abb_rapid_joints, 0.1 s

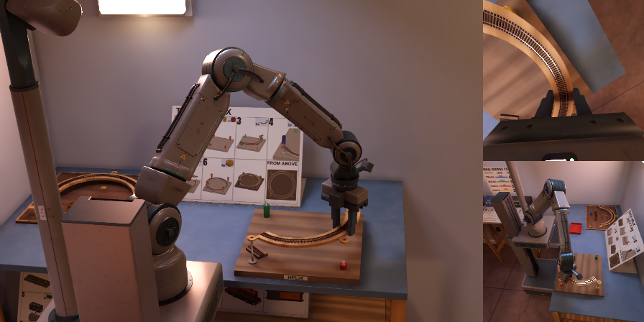R joints 28 39 -33 104 28 46 -43, 370 -403 114, 0 0 -100, -53 -85 0, 36. Torso joints 593. Base. Camera -1141 -486 1039, 88 20 -44, 20 -98 -5
MoveAbsJ [28.0,39.0,-32.7,103.8,28.2,45.5,-43.4], vmax, fine, tool0;
g_MoveTo 36.1;
Set_torso [592.9];
Set_base [0.0,0.0,0.0];

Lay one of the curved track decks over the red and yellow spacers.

MoveAbsJ [28.5,39.9,-31.9,104.0,28.8,44.4,-43.8], vmax, fine, tool0;
g_MoveTo 26.2;
